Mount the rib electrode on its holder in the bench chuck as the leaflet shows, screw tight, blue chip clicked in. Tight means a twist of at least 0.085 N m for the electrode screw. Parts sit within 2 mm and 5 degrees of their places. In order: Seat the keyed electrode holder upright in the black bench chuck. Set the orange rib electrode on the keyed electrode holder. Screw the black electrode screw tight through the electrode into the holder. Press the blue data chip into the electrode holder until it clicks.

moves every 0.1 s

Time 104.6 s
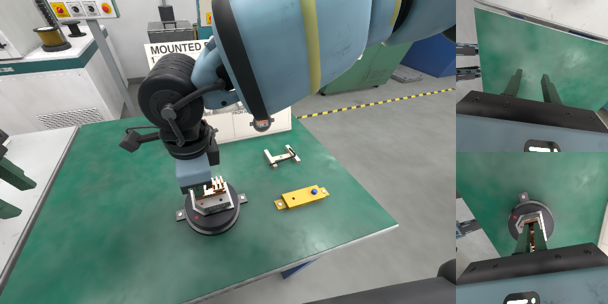C546 R484580299501600500472500596009e556496295 L417563283500600500471500596040e363525230 E492546

hold
R499500499499499500510
R499500499499499500506
R499500499500498500500
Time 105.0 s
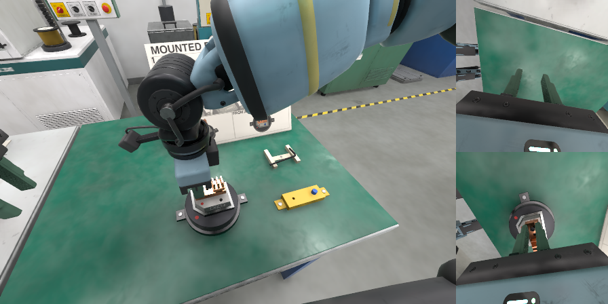C546 R484581298501600499472501596015e556497295 L417563283500600500471500596040e363525230 E492546

R500500500500482501500
R500500500500458501500
R501500501500444500500
R500500500501440500500e505515509
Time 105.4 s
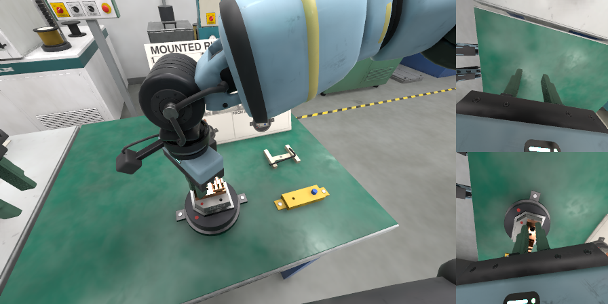C546 R484581298500600499421501562015e557501299 L417563283500600500471500596040e363525230 E492546

R500500500501441500500
R500500500500440500500
R500500501500440500500
R500500501500440500500
